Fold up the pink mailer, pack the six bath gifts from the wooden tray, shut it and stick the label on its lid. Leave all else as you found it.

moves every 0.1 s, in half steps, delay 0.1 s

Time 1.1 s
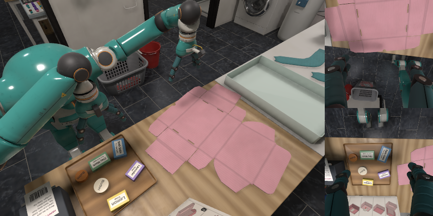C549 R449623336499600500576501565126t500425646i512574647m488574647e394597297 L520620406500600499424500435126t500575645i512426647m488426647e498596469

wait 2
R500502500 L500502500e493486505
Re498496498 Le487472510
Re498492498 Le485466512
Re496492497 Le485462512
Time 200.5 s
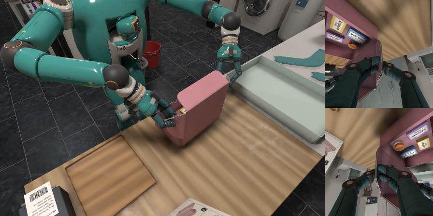C549 R505626344566574488509509599000t500491645i512505646m488506646e393575367 L561624392500574432599492492000t500509645i512496646m488494646e558599505

R497512541508552481500e488552502 L459512507483448510500e493532509
R501514540507552477500 L458514503479448511500e482550500
R503518542508550471500 L458518501471452512500
R501522540507540461500 L460522503461462511500
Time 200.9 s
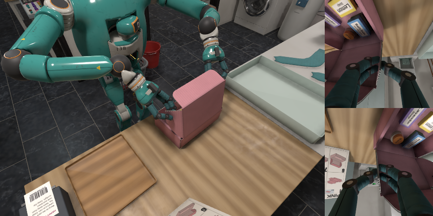C549 R504627352567565465546500589000t500491645i512505646m488506646e390585367 L553626394523565428595501531000t500509644i512496646m488494646e557606507

R499528538500528454500 L462528505455472508500t500479489i500516492m500518491
R492534535488514451500e468622536 L467536510453486496500
R486540530476504455500e453642556 L472542518454496484500
R483544524467496460500t500520489m500480490e446650580 L479546523456504473500i500518490m500519490
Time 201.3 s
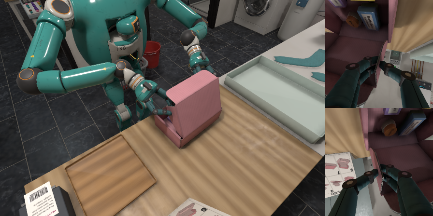C549 R503632360576540449561483577000t500492644i512506647m488506647e386606371 L545631396537540416587518547000t500508644i512495646m488493646e548626514

R480548519459492465500e445650604 L483550522461508467500
R481542510462494475500e458616596 L486544518470508468500e406582556
R486534504472496483500e475574574 L492538513479506475500e410568540
R494520501485498492500e489538542 L497524506490504485500e444538519
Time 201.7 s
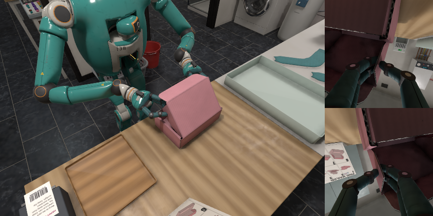C549 R499641365585507447553489584000t500492644i512506647m488507647e375634390 L542639401538507408592511539000t500508644i512495646m488493646e532644528

R498512498 L500514502497502494500e475516507
Rm500479488 Le492506501
hold
Lt500483491i500517491m500518490
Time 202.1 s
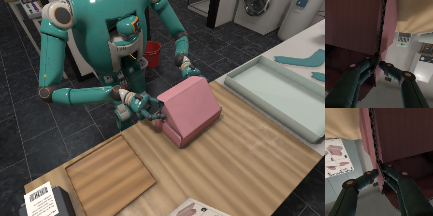C549 R499643365585500448552493585000t500492644i512506647m488507647e373639395 L541641402537500407593507537000t500508644i512495646m488493646e525649531

L500504498t500492496i500508496m500509496
Lt500501500i500499500m500499500
R502500500 Lt500502500i500498500m500498500
Lt500503500i500497500m500497500
Lt500503500i500496500m500496500
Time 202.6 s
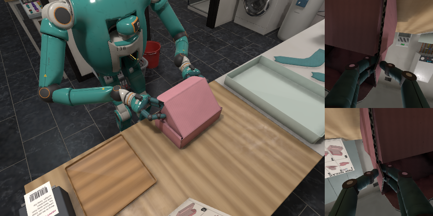C549 R499643365585500448552493585000t500492644i512506647m488507647e373639395 L541642402537500407593507537001t500510644i512493647m488491647e524649531

Lt500509500i500489500m500491500
Lt500511501
Lt500510501
Lt500502501m500497500
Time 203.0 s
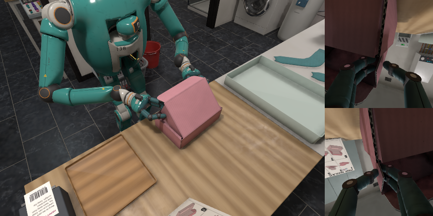C549 R499643365585500448552493585000t500492644i512506647m488507647e373639395 L541642402537500407593507537019t500520645i512484646m488484647e524649531

hold
L500500502
Rt500519490m500478487
R500502500 L492500515
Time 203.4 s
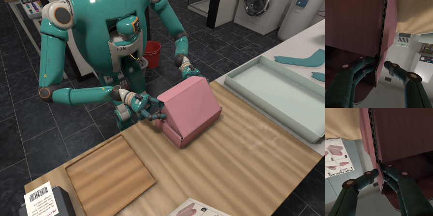C549 R499643365585500448552493585000t500492644i512506647m488507647e373639395 L541642402537500407593507537021t500520645i512482647m488482647e524649531

L482498531
L486498546502500500500
L497494555506500501500
L525484553519498506500
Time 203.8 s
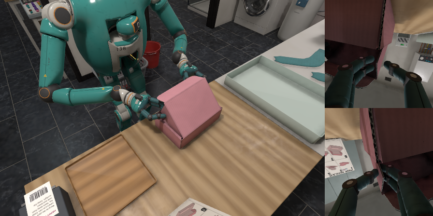C549 R499643365585500448552493585000t500492644i512505647m488507647e373639395 L538641410537501407593506537021t500520645i512482647m488482647e523649537

L554474543534496512500
L560466525544498516500e632362493
L545462502547498522500e620352460
L533458488548498526500e591368440
